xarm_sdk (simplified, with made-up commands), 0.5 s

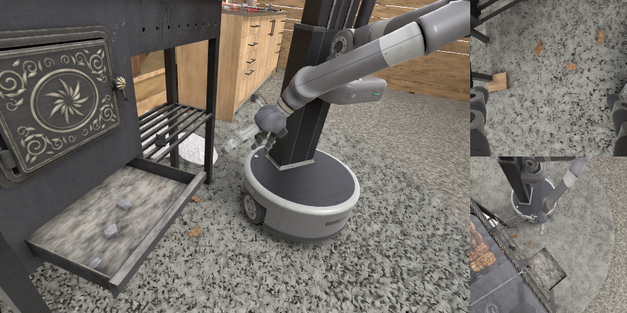R 138 -457 60, -30 -47 -83, -43 84 -33, 152, tips 0 -93 176, 30 125 157, 0 90 178, -30 125 157. Camera 739 -823 470, -73 41 -54, 43 90 10
arm.set_servo_cartesian([138.0, -456.9, 59.6, -158.4, -27.1, -163.4])
arm.set_gripper_position(850)
arm.move_thumb(0.0, -92.6, 175.9)
arm.move_index(30.3, 124.9, 156.6)
arm.move_middle(0.0, 90.2, 178.2)
arm.move_ring(-30.3, 124.9, 156.6)

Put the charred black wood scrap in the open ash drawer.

arm.set_servo_cartesian([132.4, -460.7, 62.9, -158.3, -26.6, -163.9])
arm.move_thumb(0.0, -92.3, 176.1)
arm.move_index(30.3, 124.8, 156.6)
arm.move_middle(0.0, 90.1, 178.2)
arm.move_ring(-30.3, 124.8, 156.6)
